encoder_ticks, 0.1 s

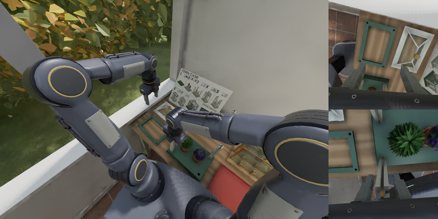R joints -53 41 6 105 -19 53 86, 278 113 170, 1 0 -100, -25 -97 0, 37. L joints 10 7 6 98 -21 74 -96, 402 319 285, 0 0 -100, 99 -12 0, 68. Torso joints 530. Base. Camera 39 38 739, 56 30 -77, 48 -88 0
1446,2512,2113,3245,1837,2646,3027,37,2166,2126,2112,3168,1804,2889,958,68,530,0,0,2048

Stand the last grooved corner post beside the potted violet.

1445,2489,2119,3229,1846,2684,3019,37,2166,2126,2112,3168,1804,2888,959,68,530,0,0,2048
